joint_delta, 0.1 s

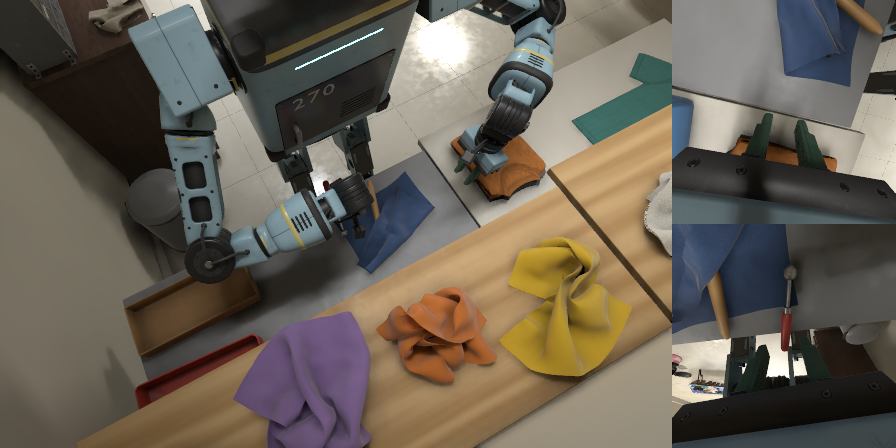R joints 58 26 -83 120 73 -96 86, 192 -64 90, -41 1 -91, 8 -100 -5, 40. L joints 28 59 -40 130 62 -82 -36, 294 242 108, 0 -25 -97, -100 -1 0, 30. Torso joints 498. Base. Camera 610 -234 1045, -35 13 -93, 47 88 -6

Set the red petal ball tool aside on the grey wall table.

R472520492508449526550500 B500500500
